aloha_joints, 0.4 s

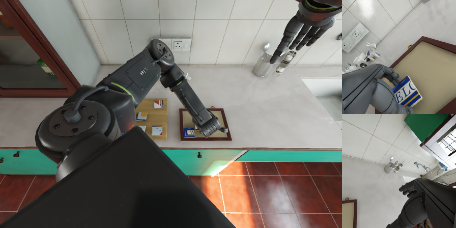R joints 137 -1 -116 80 105 -67 76, 530 93 467, 0 0 -100, 100 0 0, 81, tips 13 -10 103, 18 89 104, 3 90 105, -11 90 102, -24 88 86. L joints 82 34 -128 109 38 -81 143, 456 201 42, 1 0 -100, -70 -71 0, 52, tips 13 -6 105, 20 -71 105, 6 -71 105, -8 -35 51, -18 -34 46. Torso joints 812. Base. Head 46 55. Camera 105 53 659, 40 41 -82, 72 -70 0
[1.429, 0.592, -2.238, 1.902, 0.662, -1.411, 2.491, 0.65, 0.013, -0.006, 0.105, 0.020, -0.071, 0.105, 0.006, -0.071, 0.105, -0.008, -0.035, 0.051, -0.018, -0.034, 0.046, 2.388, -0.026, -2.019, 1.389, 1.840, -1.168, 1.320, 1.00, 0.013, -0.010, 0.103, 0.018, 0.089, 0.104, 0.003, 0.090, 0.105, -0.011, 0.090, 0.102, -0.024, 0.088, 0.086, 0.812, 0.000, 0.000, 0.000, 0.802, 0.960]

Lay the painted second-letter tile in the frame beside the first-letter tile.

[1.391, 0.574, -2.241, 1.871, 0.645, -1.415, 2.509, 0.47, 0.013, -0.011, 0.105, 0.019, -0.068, 0.105, 0.006, -0.069, 0.105, -0.008, -0.035, 0.051, -0.018, -0.034, 0.046, 2.388, -0.026, -2.019, 1.389, 1.840, -1.168, 1.321, 1.00, 0.013, -0.010, 0.103, 0.018, 0.089, 0.104, 0.003, 0.090, 0.105, -0.011, 0.090, 0.102, -0.024, 0.088, 0.086, 0.812, 0.000, 0.000, 0.000, 0.801, 0.960]
